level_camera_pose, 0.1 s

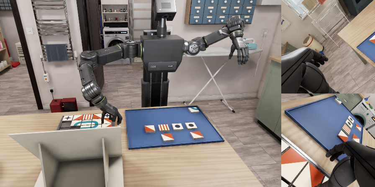R -151 560 823, -12 99 -2, 98 12 13, 65, tips 13 0 104, 20 78 106, 5 77 105, -9 34 50, -19 35 45. L 504 287 1005, 0 100 0, -13 0 99, 81, tips 13 10 103, 18 -89 104, 3 -90 105, -11 -90 102, -24 -88 86. Base. Camera 1475, 0 44 90, 100 0 0
R462640456488599498598512513065t500500500i500500500m500500500r500500500l500500500 L626572501500600500487500599081t500500500i500500500m500500500r500500500l500500500 B500500500

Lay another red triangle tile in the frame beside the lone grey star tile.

R478637452493600500599507514068t500499500i500502500m500502500r500500501l501498504
